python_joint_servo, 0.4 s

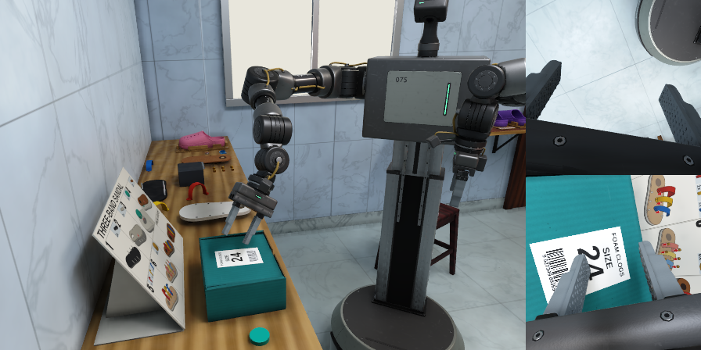R joints 95 32 -117 78 -50 -25 89, 733 -348 155, 59 -20 -78, 52 -65 56, 50. L joints 108 24 -105 126 -69 8 102, 420 128 223, 0 -10 -100, -100 -1 0, 98. Torso joints 775. Base. Camera 1441 80 611, -84 -42 -34, -44 90 -2
right.servo_j([1.662, 0.561, -2.049, 1.356, -0.865, -0.444, 1.558])
right.gripper.move(0.050)
left.servo_j([1.884, 0.416, -1.829, 2.198, -1.203, 0.135, 1.789])
left.gripper.move(0.098)
torso.move(0.775)
base.move(0.000, 0.000, 0.000)

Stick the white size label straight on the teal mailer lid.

right.servo_j([1.732, 0.552, -2.027, 1.492, -0.996, -0.474, 1.695])
left.servo_j([1.885, 0.416, -1.828, 2.199, -1.204, 0.136, 1.790])
